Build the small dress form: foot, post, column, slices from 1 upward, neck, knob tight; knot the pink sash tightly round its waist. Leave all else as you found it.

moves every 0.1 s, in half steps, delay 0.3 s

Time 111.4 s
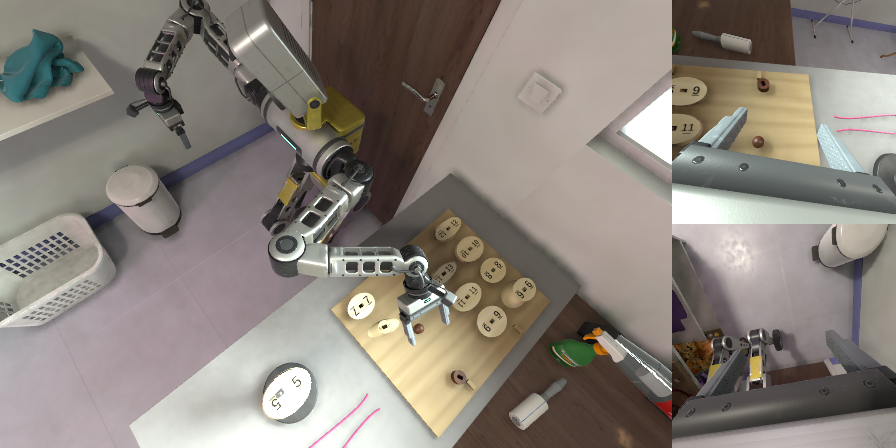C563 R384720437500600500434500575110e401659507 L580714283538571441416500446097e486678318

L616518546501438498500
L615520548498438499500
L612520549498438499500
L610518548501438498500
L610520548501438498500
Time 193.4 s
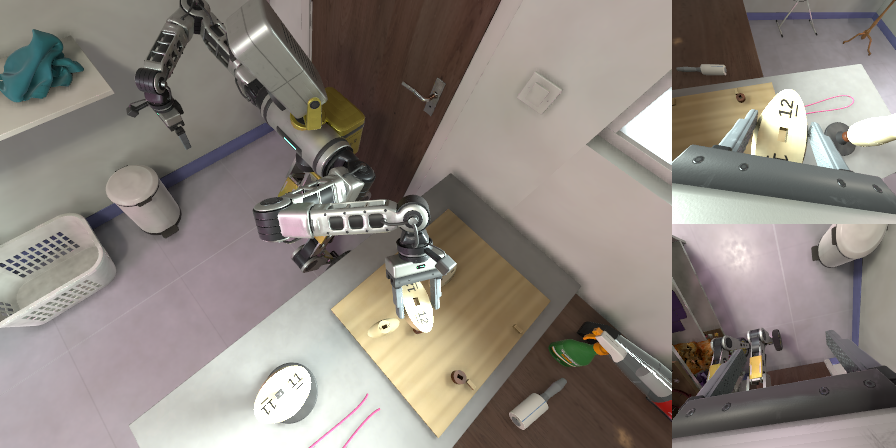C563 R384720437500600500434500575110e401659507 L550668283512571431401501484070e478656333

L390444448499552502500e505462525
L391444449499552502500e514450530
L392446447497552501500e523454521
L393458441497548501500
L396476431499542502500
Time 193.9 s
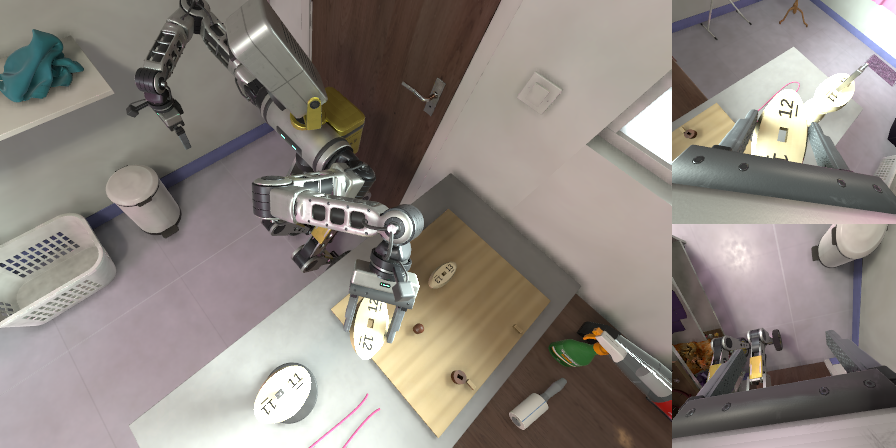C563 R384720437500600500434500575110e401659507 L520653269477571434405500532070e479646340

L401498422499534502500
L409512419499526502500
L428516430499518502500
L450514448499512502500
L474508471
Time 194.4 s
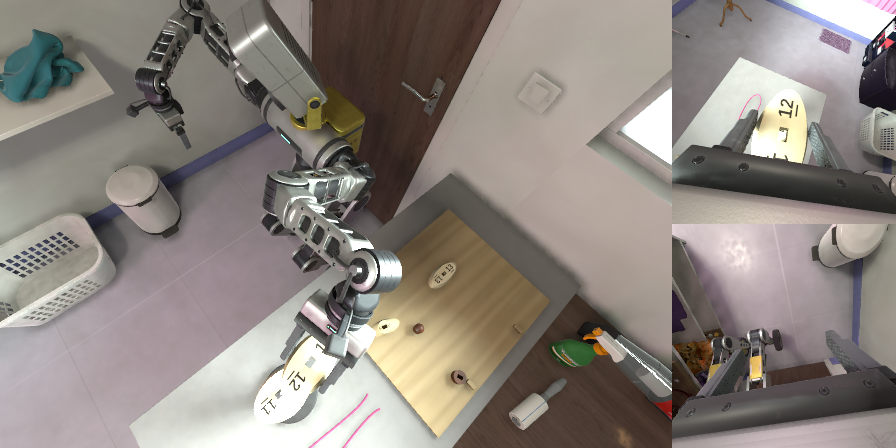C563 R384720437500600500434500575110e401659507 L493648251455571446423500564070e486644335

hold
L502502496499500502500
hold
hold
L497506501500506500500
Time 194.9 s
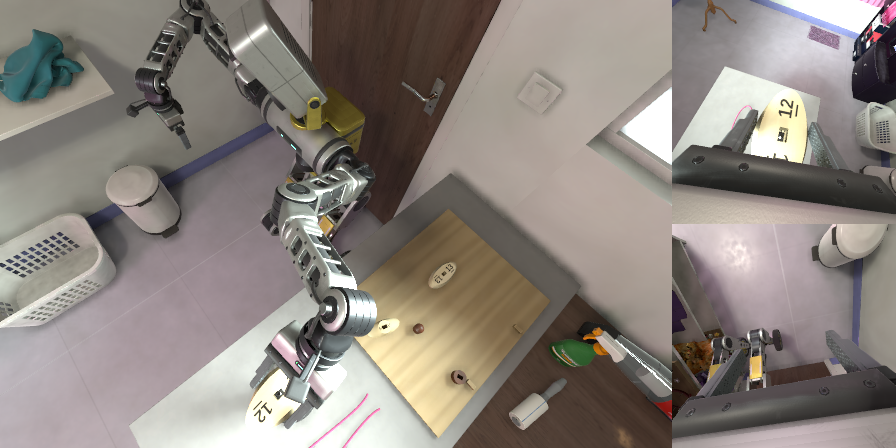C563 R384720437500600500434500575110e401659507 L486650244452571449427500569070e489645331

L495514502498514499500
L496522500
L498526499501504498500
L497526501
L500524500
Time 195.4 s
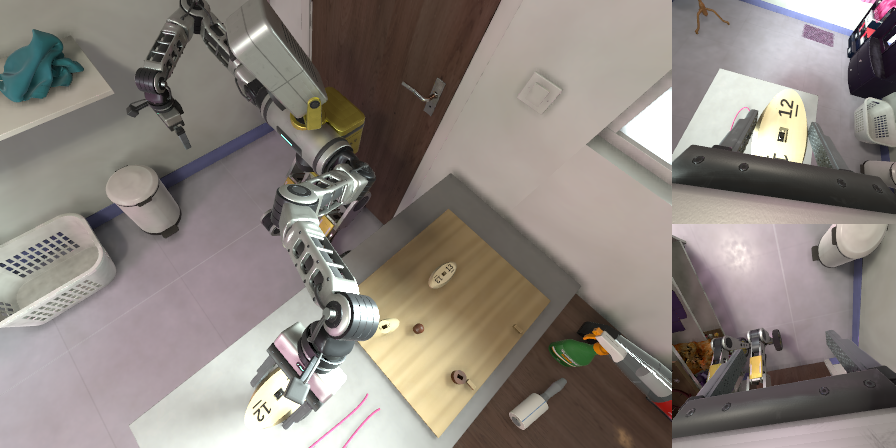C563 R384720437500600500434500575110e401659507 L485653244448570451432500573070e489646330

L500514500
hold
hold
hold
L500516500
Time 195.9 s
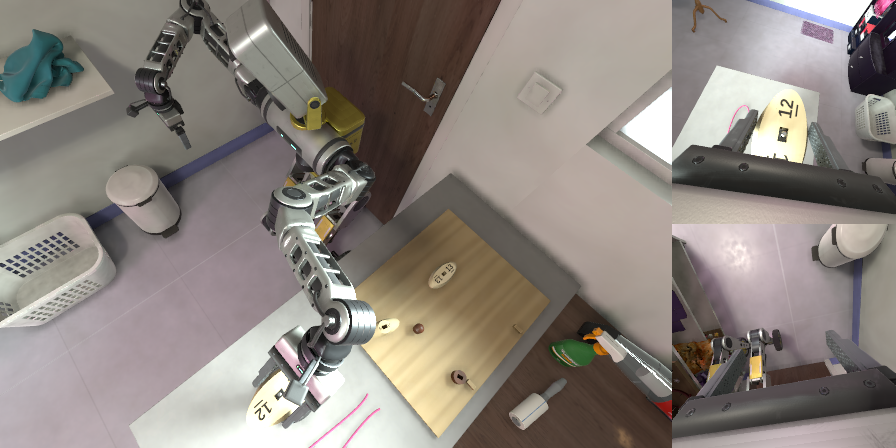C563 R384720437500600500434500575110e401659507 L485657244448571452432501574070e487648330

L500536500
L498552499
L500558500
L500548500
L500532500
L502516501
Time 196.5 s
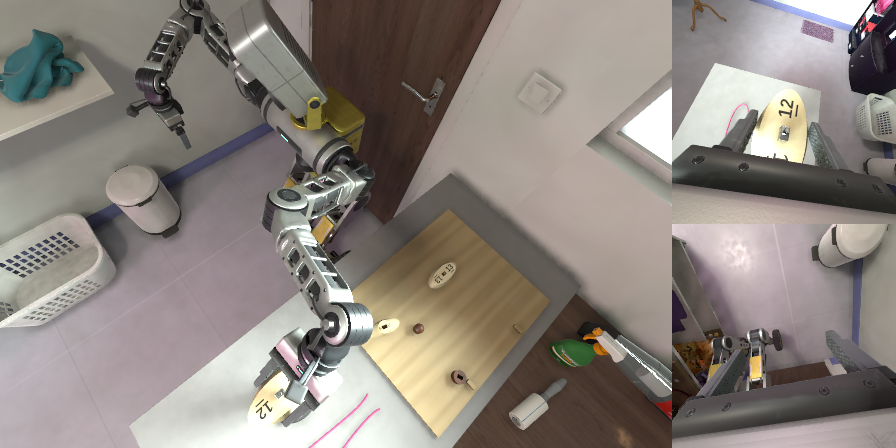C563 R384720437500600500434500575110e401659507 L485666244448571452432501574070e483652331

hold
hold
hold
L500500500500500500516
hold
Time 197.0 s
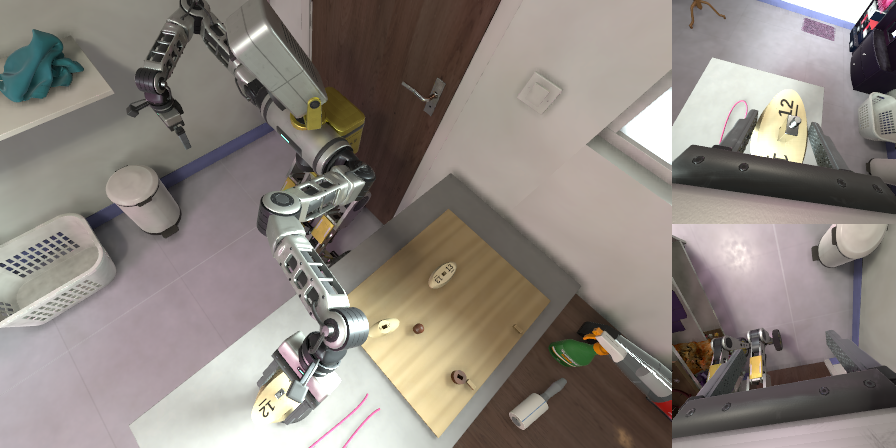C563 R384720437500600500434500575110e401659507 L485672244448571452432501574070e481654331

hold
hold
L506490505
L519472516
L542464537500498500500
L569474562500496500500
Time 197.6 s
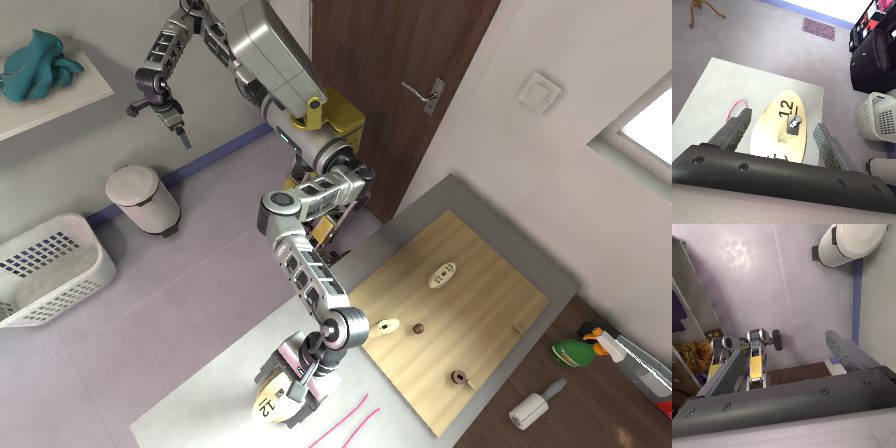C563 R384720437500600500434500575110e401659507 L485672244448571452432500574086e481654331

L587496572500484500500
L591520567500464500500
L586538555502448501500
L583548549502442501500
L583552545501440498500
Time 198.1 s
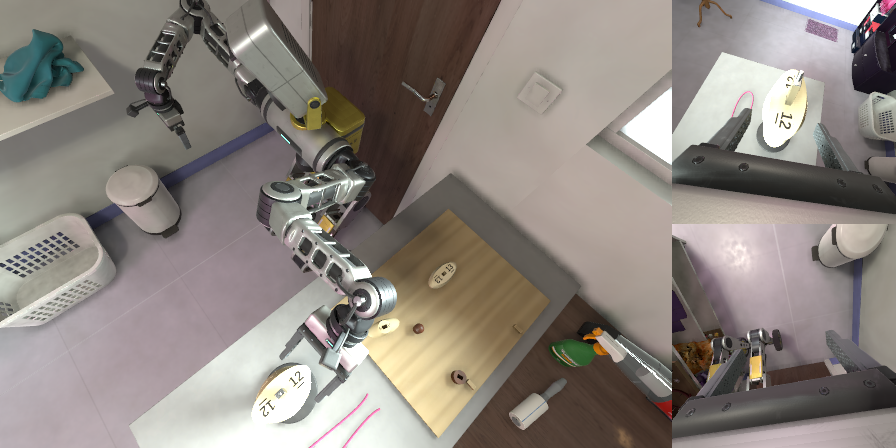C563 R384720437500600500434500575110e401659507 L501666257453570447426501567086e478650337

L581552544501438498500
L578550545502438501500
L578548545502440501500
L573544542501446498500
L565540540501452498500
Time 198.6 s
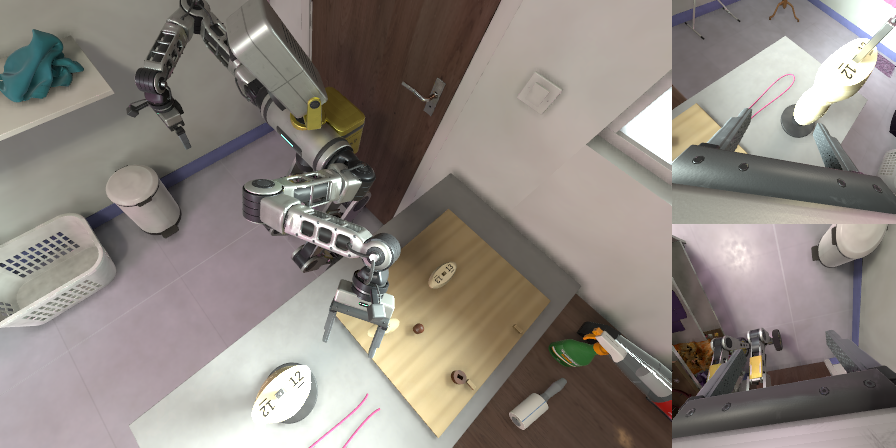C563 R384720437500600500434500575110e401659507 L523679270487570430402500519086e469661342

L565540540501450498500
L573546546500444500500
L577548551500440500500
L577548551502442501500
L570544547503446499500e503540486
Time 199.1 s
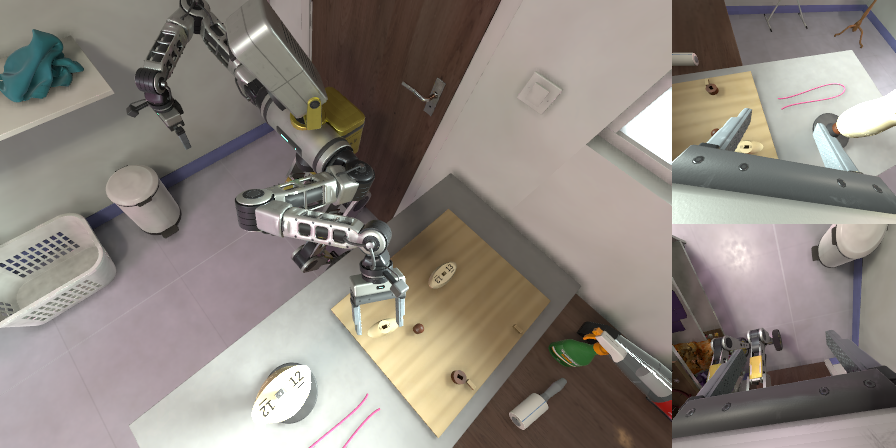C563 R384720437500600500434500575110e401659507 L541689281518571431403500474086e465670342

L562538545501452498500e505536487
L561538547500452500500
L568544551500446500500
L573548555501440498500
L572548557501440498500
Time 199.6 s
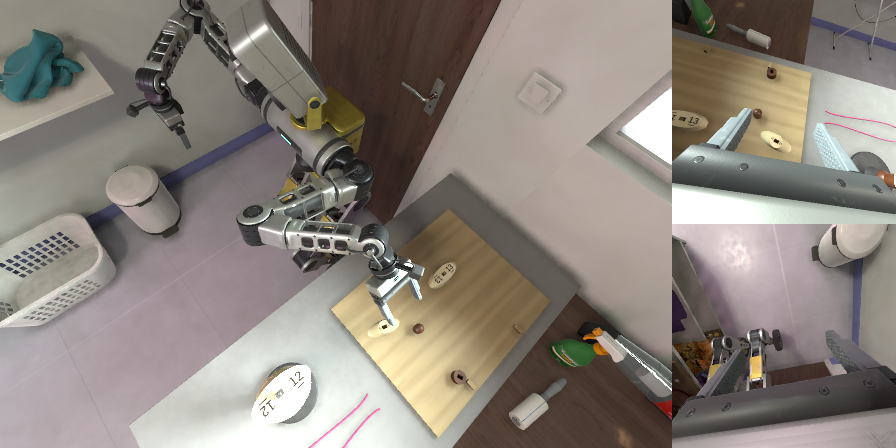C563 R384720437500600500434500575110e401659507 L562702295551571452432500427086e466685336

L566544552500446500500
L557538547500452500500
L555536546500452500494
L561542552500446500500
L566548556500442500490
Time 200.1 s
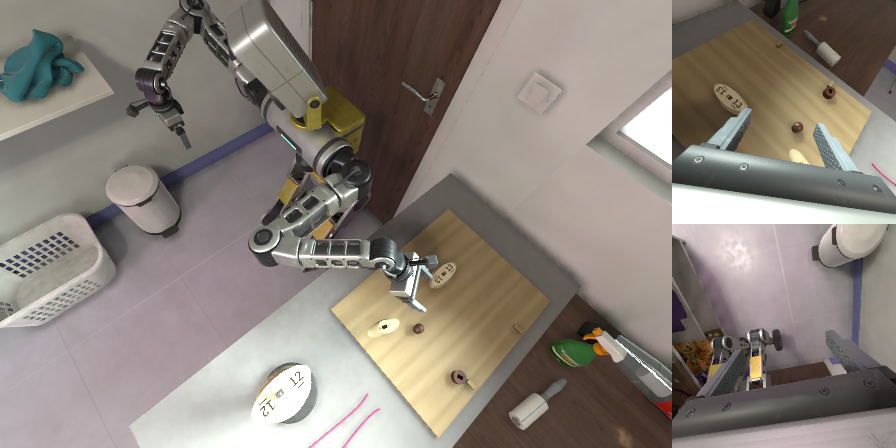C563 R384720437500600500434500575110e401659507 L580715309569571484478500402086e475697327

L567548559500440500500
L567548559500440500485
L565548558500440500500
L558544554500444500491
L547536544498452499500
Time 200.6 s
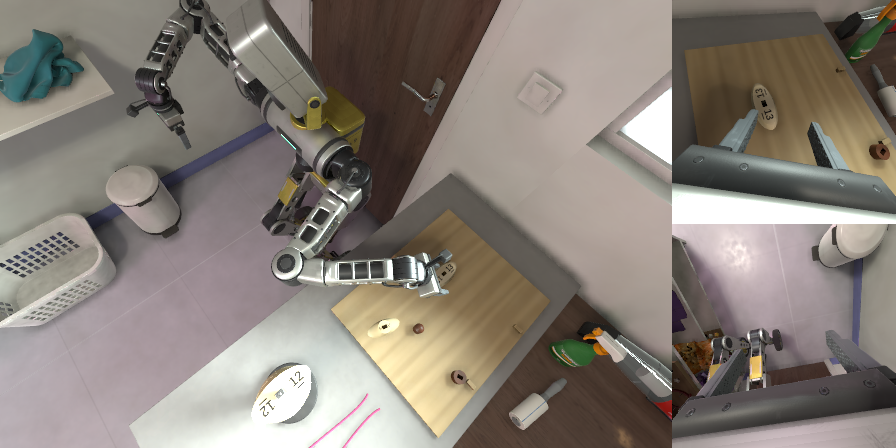C563 R384720437500600500434500575110e401659507 L596726323568571517525500403069e488704318

L530524529498468499500
L514512512
L504502502500498500500
hold
hold
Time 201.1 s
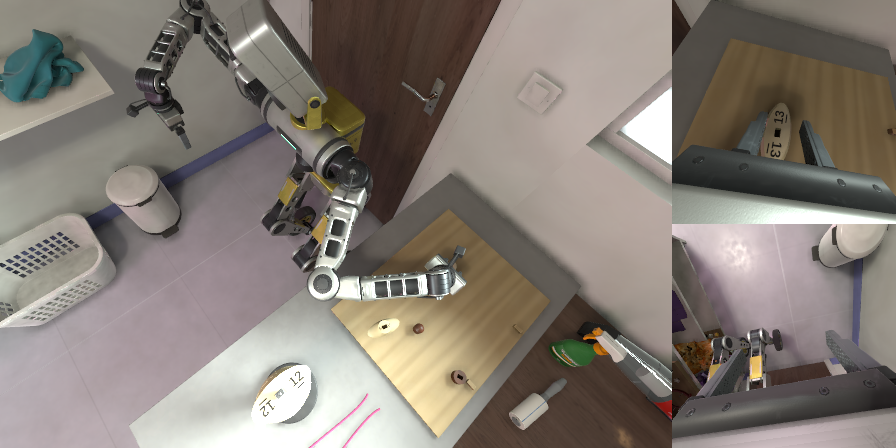C563 R384720437500600500434500575110e401659507 L610736335554571546565500424045e509709310

L484516487
L469534473
L459548466
L463554467
L479554480
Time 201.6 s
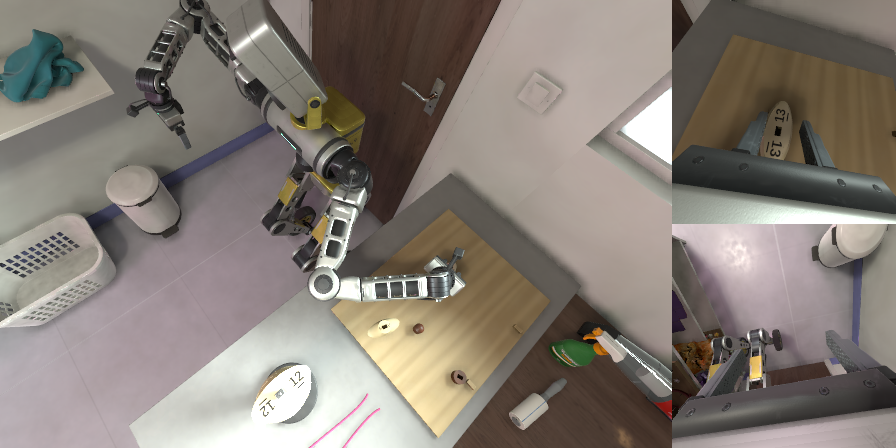C563 R384720438500600500434500575110e401659507 L608739334553571547566500425045e509710311

L498548499
L525528522
L547508540
L561500552
L567500559
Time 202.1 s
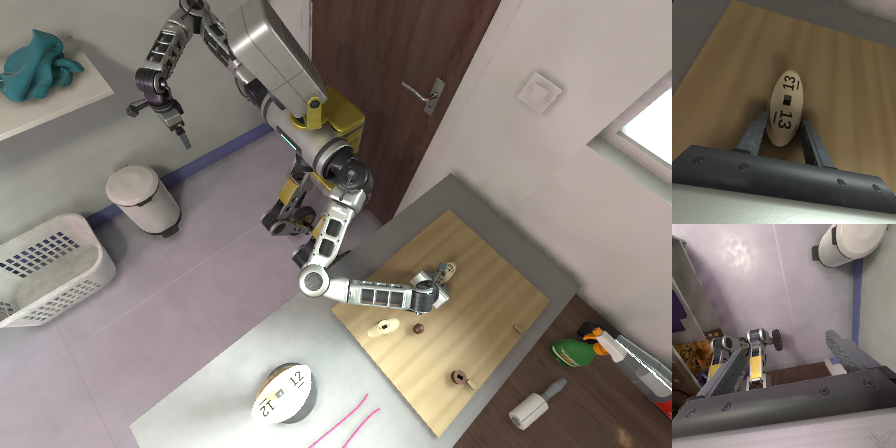C563 R384720437500600500434500575110e401659507 L603752329553571547566500425045e502716315

L570500561
L573500560
L574500558
L571500559e581500499
L567500554
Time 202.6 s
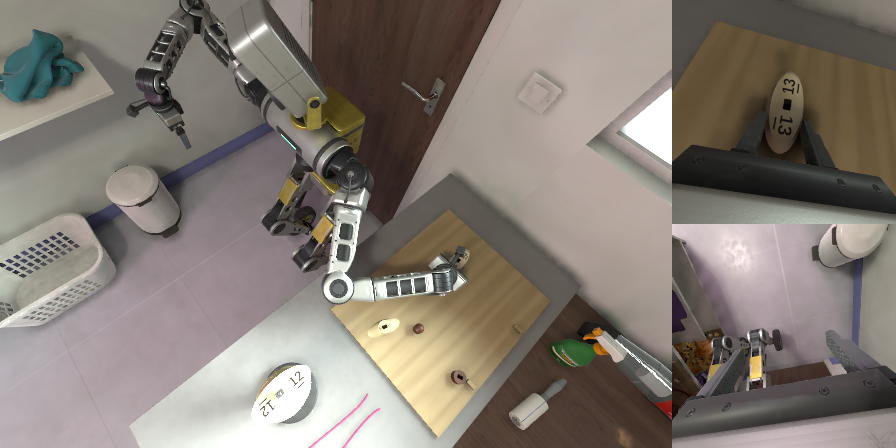C563 R384720437500600500434500575110e401659507 L622752346553571547566500425046e522716310

L561500552500502500500
L549500541
L537500533
L527500525
L522500518
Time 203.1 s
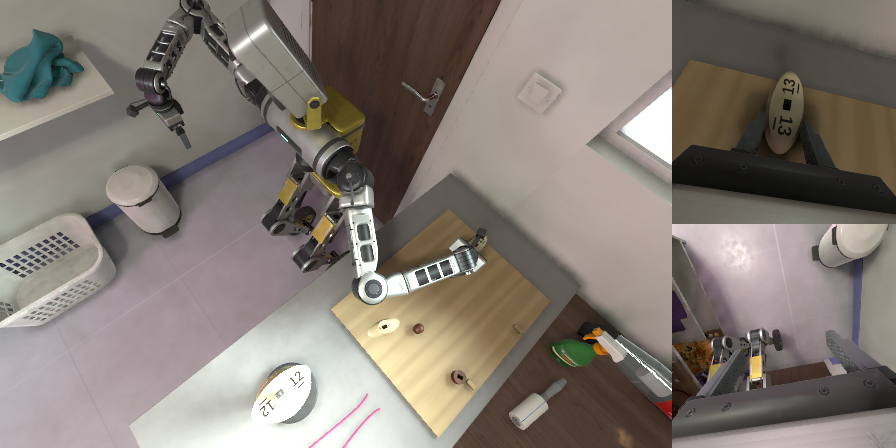C563 R384720437500600500434500575110e401659507 L639752360553571546566500425046e542714311

L512502511
L505502503500500500497
L500502500500500500496
L500500500500500500509
L500500500500500500490
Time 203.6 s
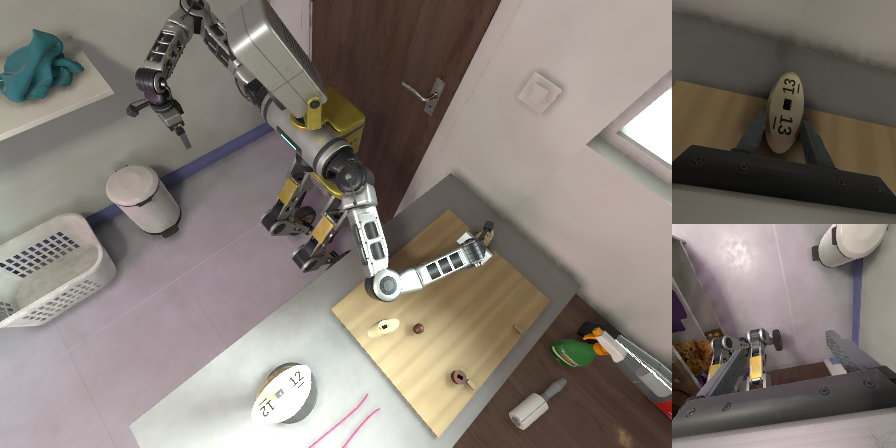C563 R384720437500600500434500575110e401659507 L644752364553571546566500425046e548712312

hold
hold
L500506500499500502503
hold
L500506500500500500521
hold
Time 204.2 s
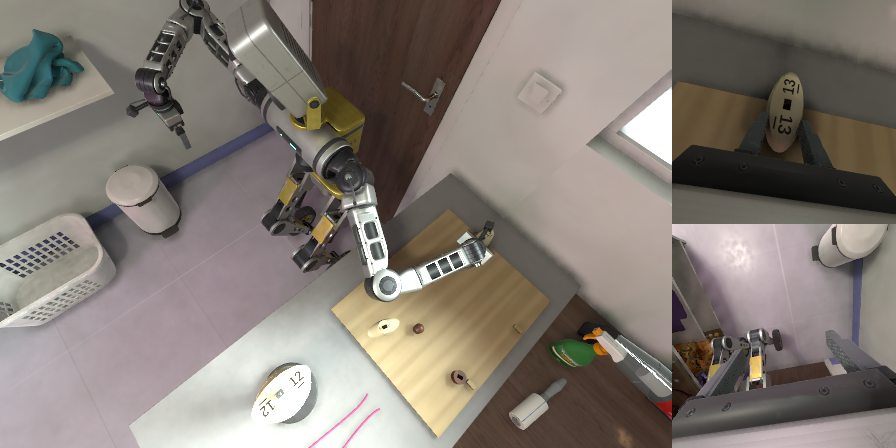C563 R384720437500600500434500575110e401659507 L644752364554571546566500425042e548712312

hold
L500498500
L502498501
L512500511
L523500521
